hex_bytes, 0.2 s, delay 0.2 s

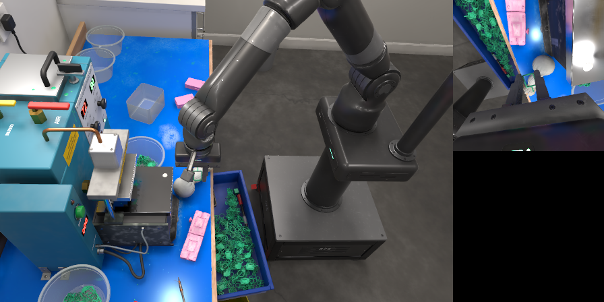R -19 745 506, 0 100 0, -100 0 -4, 25. Camera 856, 6 78 63, 100 -8 0

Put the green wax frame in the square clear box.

5D08D97D47FB8087FECD9
